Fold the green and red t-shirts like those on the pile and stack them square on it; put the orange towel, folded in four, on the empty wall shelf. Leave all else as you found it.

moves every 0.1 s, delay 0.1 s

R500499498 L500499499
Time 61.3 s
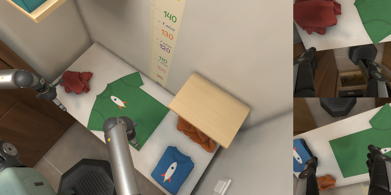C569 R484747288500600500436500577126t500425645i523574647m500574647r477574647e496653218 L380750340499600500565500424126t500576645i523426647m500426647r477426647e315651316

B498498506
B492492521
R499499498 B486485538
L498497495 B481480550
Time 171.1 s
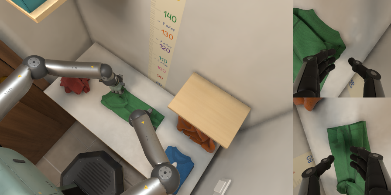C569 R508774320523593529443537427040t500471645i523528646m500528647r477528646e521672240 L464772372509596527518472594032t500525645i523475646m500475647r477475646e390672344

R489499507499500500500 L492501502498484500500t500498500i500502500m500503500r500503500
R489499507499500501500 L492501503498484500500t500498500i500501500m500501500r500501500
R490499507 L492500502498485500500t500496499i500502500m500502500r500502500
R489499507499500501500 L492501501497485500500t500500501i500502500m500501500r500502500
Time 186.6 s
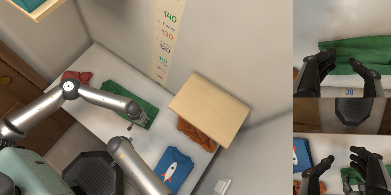C569 R482757269500600499415500553039t500471645i523528647m500528647r477528646e524657217 L498781322511598514421500562033t500526645i523475647m500475647r477476646e422690329

L482499513500496500500 B503500480
L483499512500496500500 B502500480
L485499511500496500500 B502500482
R499499499 L487499509500497500500 B501500485
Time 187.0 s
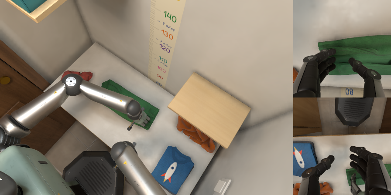C569 R486757264500600499419500559039t500471645i523528647m500528647r477528646e524657210 L498782322511598514421500562033t500526645i523475647m500475647r477476646e424690334

L490499507500498500500 B501500488
L492500505 B501500492
L495499503 B501500496
hold
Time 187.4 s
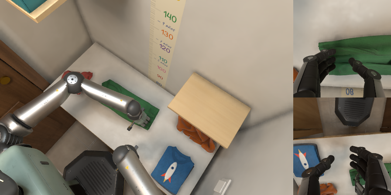C569 R488756261500600500421500561039t500471645i523528647m500528647r477528646e524657205 L498781322511598514422500562033t500526645i523475647m500475647r477476646e425690336

hold
L499499499500499500500
hold
hold
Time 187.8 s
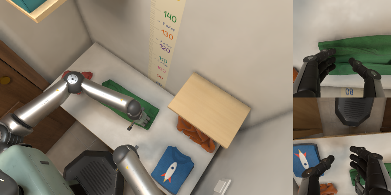C569 R488756261500600499421500561039t500471645i523528647m500528647r477528646e524657205 L498781322511598514421500561033t500526645i523475647m500475647r477476646e425690337

hold
L503499500499499500500
L508499501498499501500e510496491
Re500500502 L513500501497499501500e513493487
L516501502497498501500e516496485
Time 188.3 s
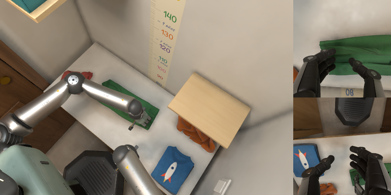C569 R488756261500600499421500561039t500471645i523528647m500528647r477528646e524657205 L500781322510599513420500561033t500526645i523475647m500475647r477476646e427689335

L515502502497497502500e517499482
L514502501496497502500e517498481
L513502502496498502500e516500480
L511504502496498501500
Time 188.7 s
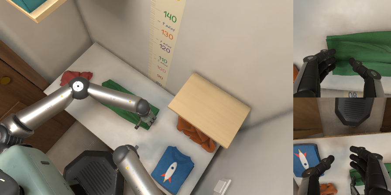C569 R488756261500600499421500561039t500471645i523528647m500528647r477528646e524657204 L507783322506600507418501557033t500526645i523475647m500475647r477476646e433687328

L508505501497497501500
L506504501497497502500
L504505501496498502500
L502506500496498501500
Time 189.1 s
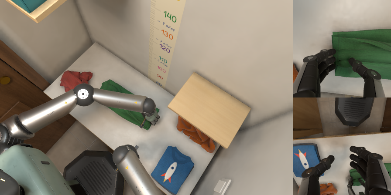C569 R488756261500600499421500561039t500471645i523528647m500528647r477528646e524657204 L511785323504600502416502554033t500526645i523475647m500475647r477476646e438690321

L499508500
L498509501
L498509500500500500500
L498507499
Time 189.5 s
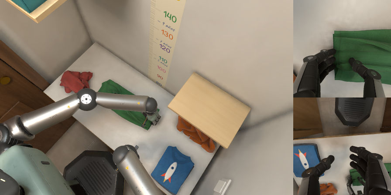C569 R488757261500600499421500561039t500471645i523528647m500528647r477528646e524657204 L512788323502600499415503552033t500526645i523475647m500475647r477476646e440693317

hold
hold
hold
L497502500
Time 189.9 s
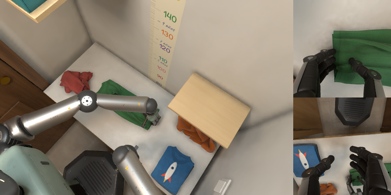C569 R488756261500600499421500561039t500471645i523528647m500528647r477528646e524657204 L512790323502600499415503552033t500526645i523476646m500475647r477476646e441694316

L496502500t500495499i500502500m500503500r500502500
L496502501t500491498i500505499m500505499r500505499
L496502501t500488496i500507498m500507498r500507498
L496502501t500489497i500507499m500506499r500506499
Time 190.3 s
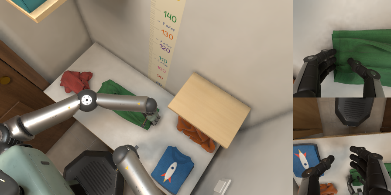C569 R488757261500600499421500561039t500471645i523528647m500528647r477528646e524657204 L512790324502600498415503552025t500522644i523478646m500478646r477479646e440694317

L495501501t500491498i500505499m500505499r500505499
L495501501i500504500m500504500r500504500
L495501501t500495499i500504500m500504500r500504500
Lt500496499i500504500m500504500r500504500
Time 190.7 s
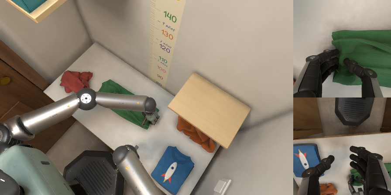C569 R488757261500600499421500561039t500471645i523528647m500528647r477528646e524657204 L511790324503600498415503552010t500512641i523484645m500484645r477484645e439694319

L496501502t500496499i500504500m500504499r500504499
L495501502i500504500
L495500502t500497500m500503500r500503500
L495500501
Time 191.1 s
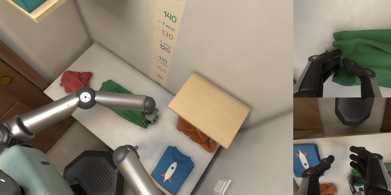C569 R488757261500600499421500561039t500471645i523528647m500528647r477528646e524657204 L510790324502600498415503552003t500509640i523488644m500488644r477488644e439694320

L496500501t500497500i500502500m500503500r500503500
L496500502i500503500m500503500r500503500
L495500502t500497499r500503500
Lt500496499i500503500m500504499
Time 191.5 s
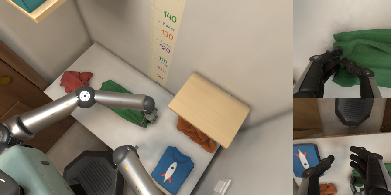C569 R488756261500600499421500561039t500471645i523528647m500528647r477528646e524657204 L509790325502600498415503552000t500507641i523490644m500489645r477491644e438694321

Lr500502500
Lt500496499i500502500m500505499r500502500
Li500502500
Lt500495499r500502500
Lt500495498i500502499m500506498
L497500501i500502499r500502499
L496494501i500503499m500507498r500502499
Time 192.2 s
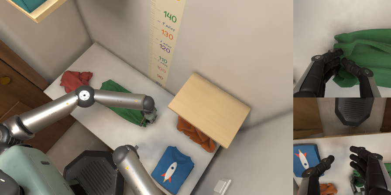C569 R488756261500600499421500561039t500471645i523528647m500528647r477528646e524657204 L509790325502600498415503552000t500506642i523493645m500489646r477494645e437693322

L494486502500500499500t500495498
L492477504499500498500i500502500
L489473506498500497500t500494498
L486473508498500497500r500501500
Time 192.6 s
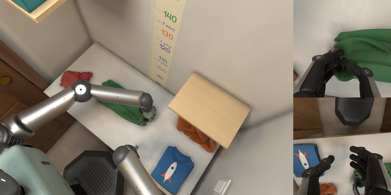C569 R488757261500600499421500561039t500471645i523528647m500528647r477528646e524657204 L507783326504600497415505552000t500506642i523495644m500489646r477495644e434690326

L484477508498500497500i500501500e480482522
L482478510498500497500t500494497m500508498r500501500e478478521
L479480511498500498500i500501500r500501500
L476481513498500498500
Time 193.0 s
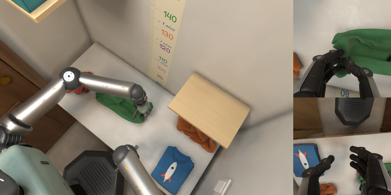C569 R488757261500600499421500561039t500471645i523528647m500528647r477528646e524657205 L500773331509599495415510552000t500506642i523496644m500489647r477496644e424682337

L475483514498500497500t500493497i500501500r500501500
L475487515498500497500m500509497
L475490515498500497500r500501500
L476493514498500498500i500501500
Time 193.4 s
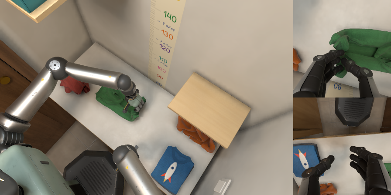C569 R488756261500600499421500561039t500471645i523528647m500528647r477528646e524657204 L490767337513599492416515552000t500506643i523496644m500489647r477497644e410678347

L474494514498500498500r500501500
L474495515498500498500
L473496516498500498500
L473497515499500498500e471500510
